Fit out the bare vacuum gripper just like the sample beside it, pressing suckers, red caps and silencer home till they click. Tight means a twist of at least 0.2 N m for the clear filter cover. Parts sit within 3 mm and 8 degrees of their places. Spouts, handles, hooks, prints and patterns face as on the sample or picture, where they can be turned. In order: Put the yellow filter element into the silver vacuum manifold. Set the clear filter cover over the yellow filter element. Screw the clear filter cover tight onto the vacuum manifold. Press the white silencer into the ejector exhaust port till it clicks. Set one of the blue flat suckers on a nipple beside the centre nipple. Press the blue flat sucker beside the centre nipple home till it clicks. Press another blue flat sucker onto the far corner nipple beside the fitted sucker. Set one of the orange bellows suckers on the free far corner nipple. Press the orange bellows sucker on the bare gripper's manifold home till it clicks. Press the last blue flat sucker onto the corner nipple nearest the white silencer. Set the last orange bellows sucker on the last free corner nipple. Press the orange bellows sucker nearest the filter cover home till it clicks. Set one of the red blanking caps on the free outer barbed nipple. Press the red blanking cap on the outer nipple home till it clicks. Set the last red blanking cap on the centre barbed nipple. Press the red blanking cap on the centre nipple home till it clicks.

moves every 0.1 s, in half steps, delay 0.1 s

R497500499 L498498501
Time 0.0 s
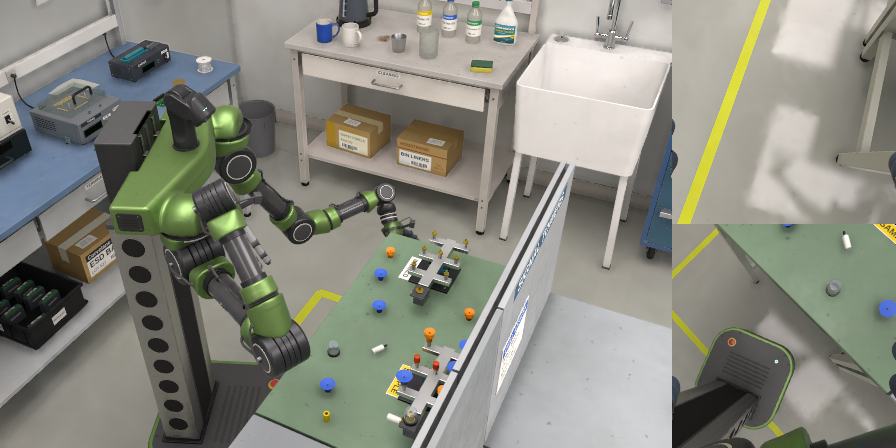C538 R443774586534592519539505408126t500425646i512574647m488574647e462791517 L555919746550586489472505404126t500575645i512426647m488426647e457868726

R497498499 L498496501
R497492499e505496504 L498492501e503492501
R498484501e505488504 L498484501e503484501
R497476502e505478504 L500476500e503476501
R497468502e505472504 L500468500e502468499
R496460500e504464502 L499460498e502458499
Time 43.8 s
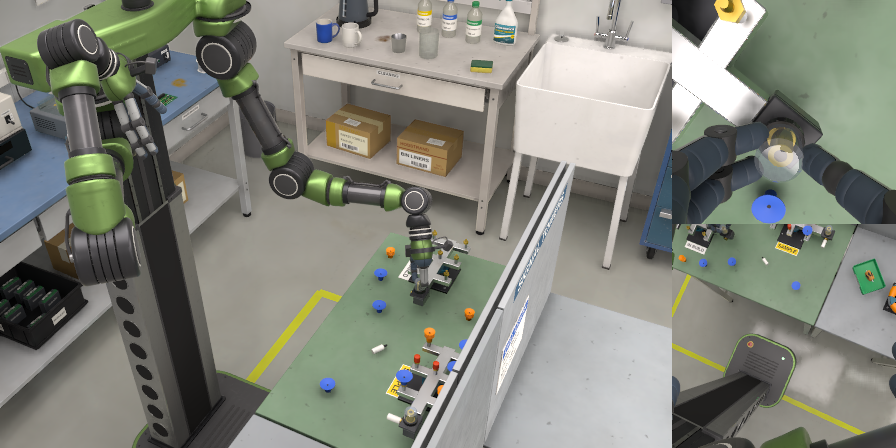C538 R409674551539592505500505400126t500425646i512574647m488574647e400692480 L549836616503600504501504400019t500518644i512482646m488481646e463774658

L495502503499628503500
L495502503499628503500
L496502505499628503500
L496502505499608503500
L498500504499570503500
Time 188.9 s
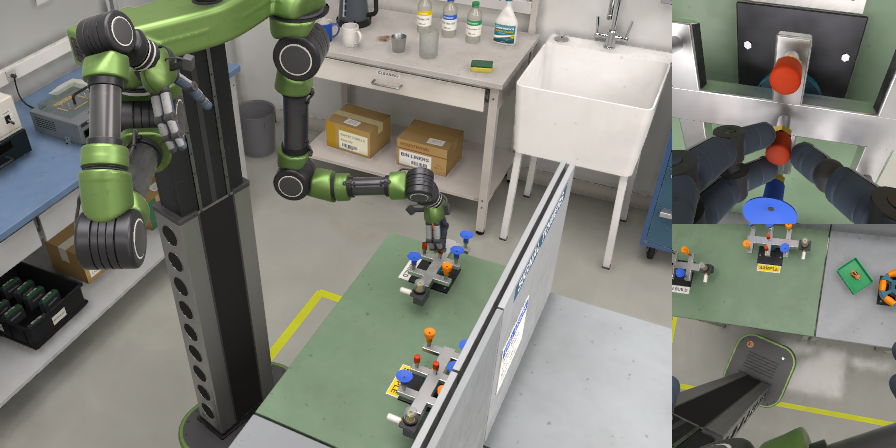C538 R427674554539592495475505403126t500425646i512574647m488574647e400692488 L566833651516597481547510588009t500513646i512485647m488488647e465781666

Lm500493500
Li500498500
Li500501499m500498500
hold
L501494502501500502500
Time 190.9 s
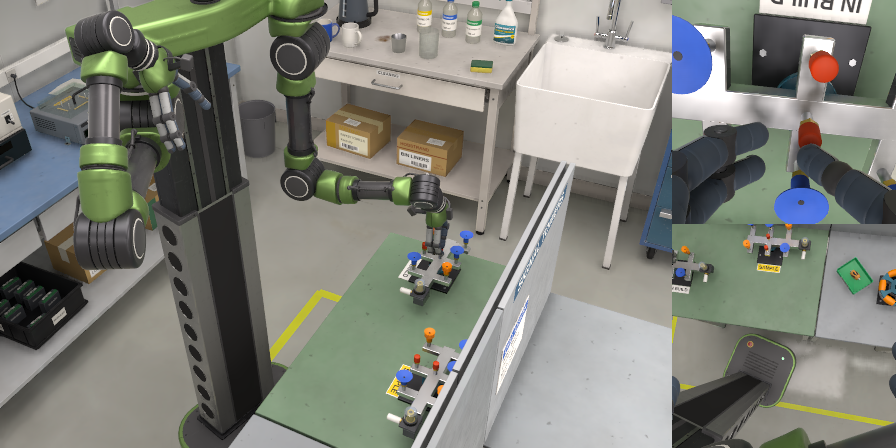C538 R426674554539592495475505403126t500425646i512574647m488574647e401692488 L565831646510599492547502588017t500516643i512482646m488481647e471781665

L497536499t500505503
Lt500506504
Lt500507505
Lt500508505
Lt500509506
Lt500510506
L496532498t500516506i500495500m500495500
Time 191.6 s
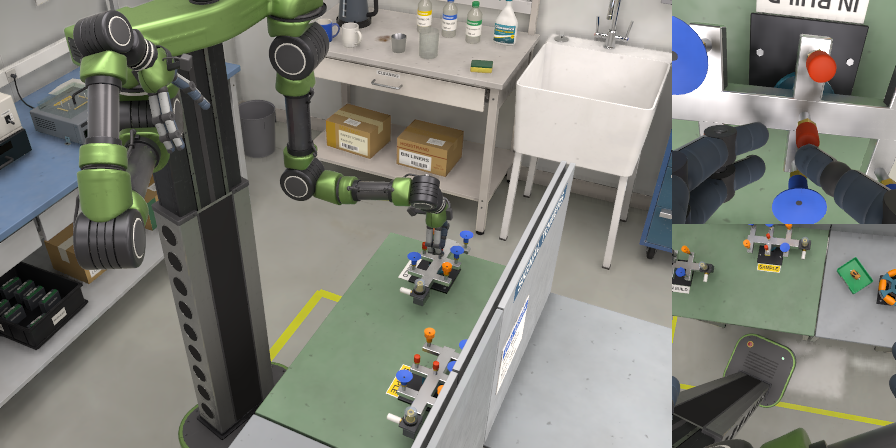C538 R426674554539592495475505403126t500425646i512574647m488574647e401692488 L565831646511599493547501588016t500515643i512482646m488481647e471781665

L496518498t500527504i500488500m500488500
L494498499t500529504i500488500
L483472503t500530503
L468448513t500528502
L441426518t500500499
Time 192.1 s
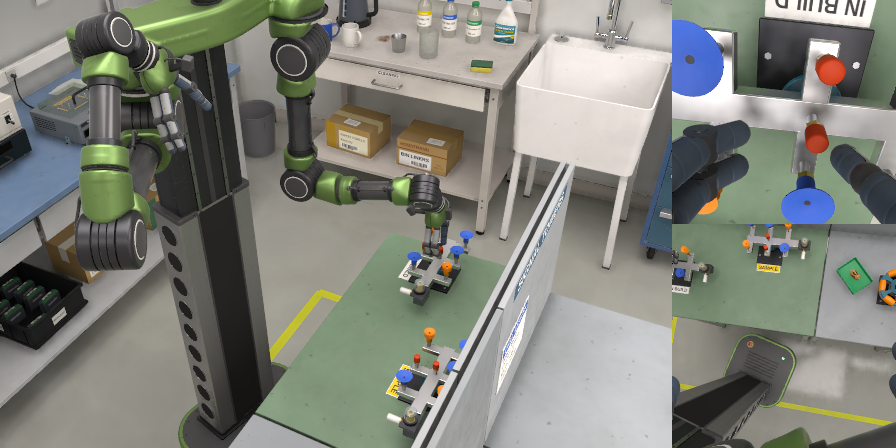C538 R427674554539592495475505403126t500425646i512574647m488574647e401692488 L564829645509599492547503588055t500542648i512470646m488470647e470781665

L417426522t500488498
L408438520t500485498
L416452517
L431468515
L448480511t500498500
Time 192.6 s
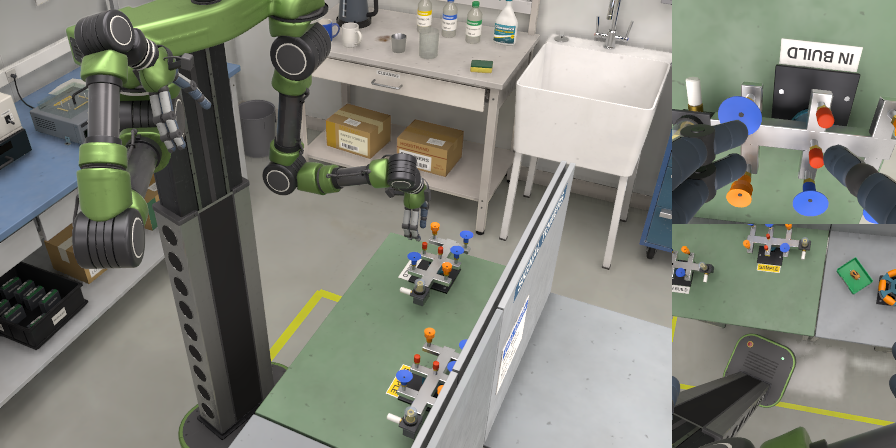C538 R426674554539592495475505403126t500425646i512574647m488574647e400691488 L548816649509599491547504588046t500533645i512470646m488470647e458779670

L468490509
hold
hold
hold
hold
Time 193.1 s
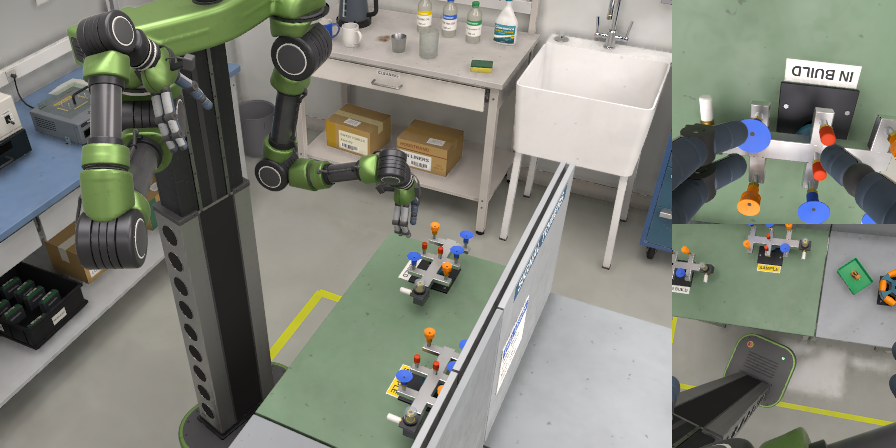C538 R427674554539592495475505403126t500425646i512574647m488574647e401692488 L543814650509599491547504588045t500532646i512470646m488470647e453778673

hold
hold
hold
hold
hold
hold
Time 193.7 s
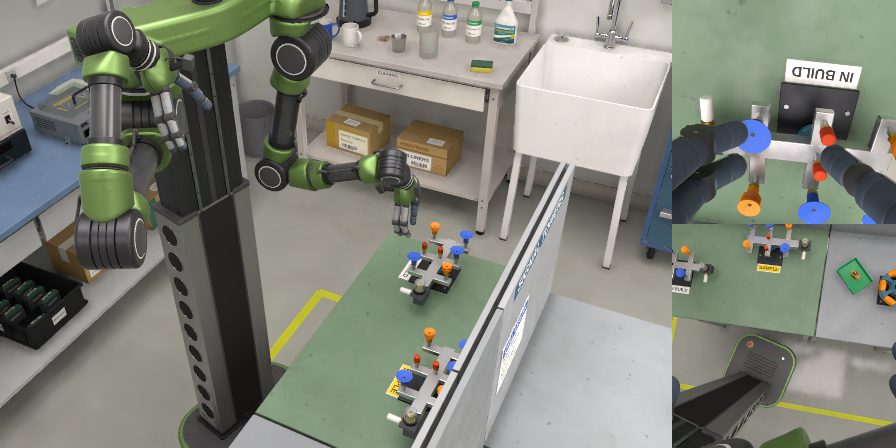C538 R427674554539592495475505403126t500425646i512574647m488574647e401692488 L543814650509599491547504588045t500532646i512470646m488470647e453778673

hold
hold
hold
hold
hold
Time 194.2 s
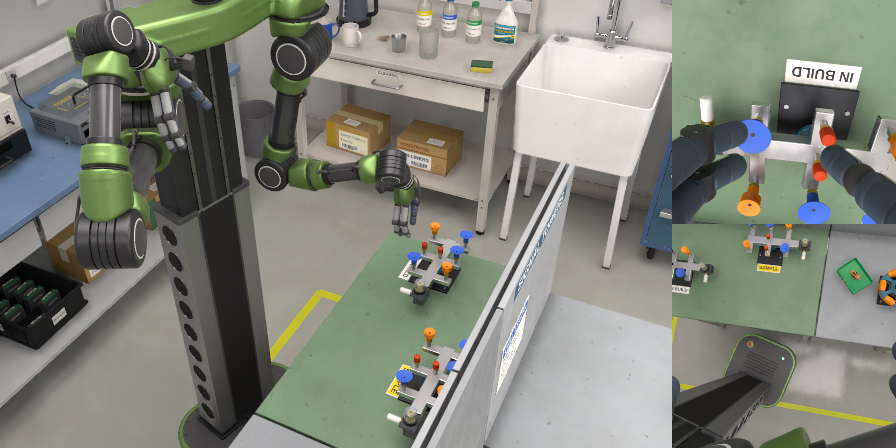C538 R427674554539592495475505403126t500425646i512574647m488574647e401692488 L543814650509599491547504588045t500532646i512470646m488470647e453778673

hold
hold
hold
hold
hold
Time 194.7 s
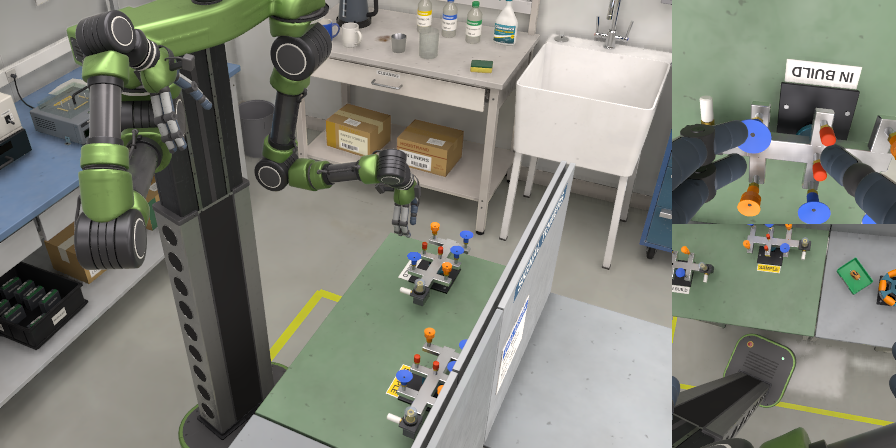C538 R427674554539592495475505403126t500425646i512574647m488574647e401692488 L543814650509599491547504588045t500532646i512470646m488470647e453778673

done
